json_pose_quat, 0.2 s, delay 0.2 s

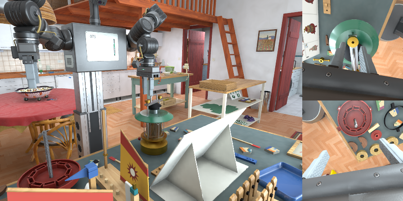R 480 -449 401, 0 0 -100, 96 -29 0, 110. L 556 -14 317, 0 -1 -100, -100 5 0, 30. Base. Camera 1194 -589 490, -71 66 -24, 68 73 0
{"right": {"position": [0.480, -0.449, 0.401], "rotation": [0.002, 0.802, 0.597, 0.000], "gripper": 0.110}, "left": {"position": [0.556, -0.014, 0.317], "rotation": [0.002, 0.691, -0.723, 0.002], "gripper": 0.030}, "base": [0.000, 0.000, 0.000]}

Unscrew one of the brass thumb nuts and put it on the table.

{"right": {"position": [0.481, -0.448, 0.401]}, "left": {"position": [0.558, -0.013, 0.316], "rotation": [0.002, 0.276, -0.961, 0.003]}}
